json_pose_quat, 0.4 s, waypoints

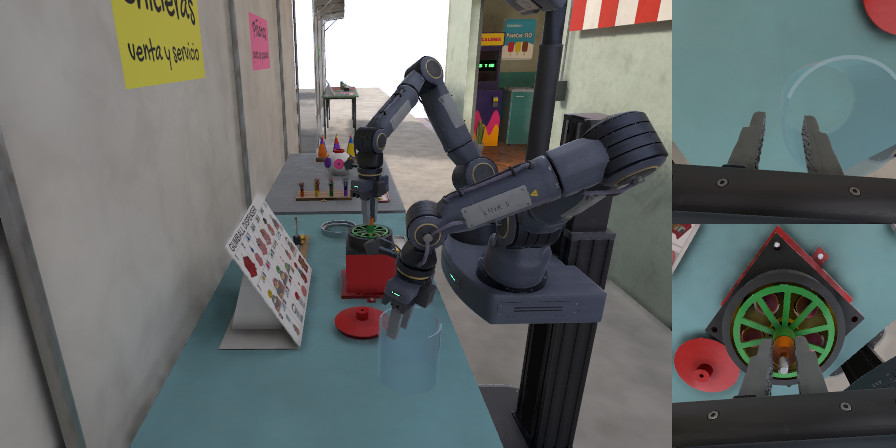R 388 -75 210, 0 0 -100, -71 -70 0, 19. L 369 391 153, 17 -13 -98, -58 -81 1, 33. Base. Camera 484 1148 641, 0 -94 -34, -100 1 -2
{"right": {"position": [0.388, -0.075, 0.210], "rotation": [0.001, 0.922, -0.387, -0.002], "gripper": 0.019}, "left": {"position": [0.369, 0.391, 0.153], "rotation": [0.035, 0.947, -0.303, 0.100], "gripper": 0.033}, "base": [0.000, 0.000, 0.000]}

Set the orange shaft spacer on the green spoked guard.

{"right": {"rotation": [0.000, 0.920, -0.391, -0.003], "gripper": 0.030}, "left": {"position": [0.369, 0.391, 0.154]}, "base": [0.000, 0.000, 0.001]}
